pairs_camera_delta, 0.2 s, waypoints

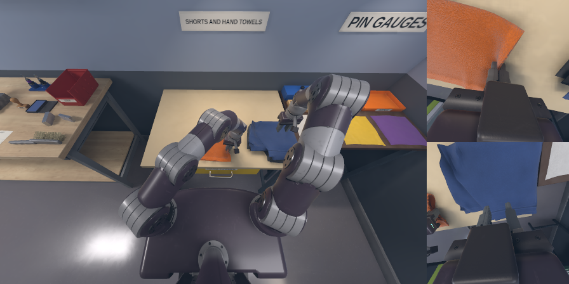R 375 -71 772, 5 46 89, 100 -3 -4, 33. L 91 38 889, -15 50 85, 99 15 8, 6. Base. Head 0 58. Camera 1592, 0 -53 -85

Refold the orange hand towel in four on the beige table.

R: position x=+0 y=+0 z=+1 | L: position x=-2 y=-1 z=-1 rotation rx=-0.1 ry=+0.0 rz=+0.0 grip=-1 | base forward=+0 left=+0 turn_left=+0.0
